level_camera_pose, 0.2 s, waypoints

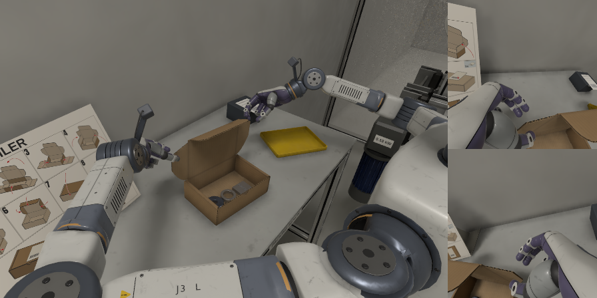R 129 487 885, -52 57 -63, -66 20 72, 32, tips 15 23 124, 24 70 125, 6 71 125, -10 40 66, -21 39 60. L -110 491 659, 67 57 48, 67 -18 -72, 31, tips 15 -24 124, 24 -71 126, 6 -69 125, -10 -40 66, -22 -40 59. Base. Camera 675, 4 57 82, 100 -7 0
R532622471448557437434520572032t500500500i500500500m500500500r500500500l500500500 L472623415567557548567482428031t500500500i500500500m500500500r500500500l500500500 B500500500

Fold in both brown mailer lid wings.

R530624468447557437434518573026t500504500i500496500m500496500l501500500 L475625417567557548567482428023t500495500i500506500m500505500r499500500
